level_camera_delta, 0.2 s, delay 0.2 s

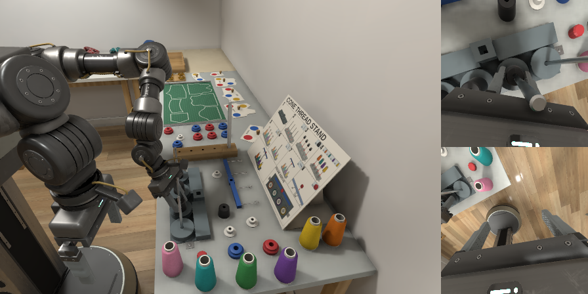R -208 408 280, 0 100 0, -4 0 -100, 110. L -128 632 585, 40 91 -14, -34 0 -94, 38. Base. Camera 675, 0 57 82, 100 -1 0

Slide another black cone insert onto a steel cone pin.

R500500500 L500502501500500500514 B500500500
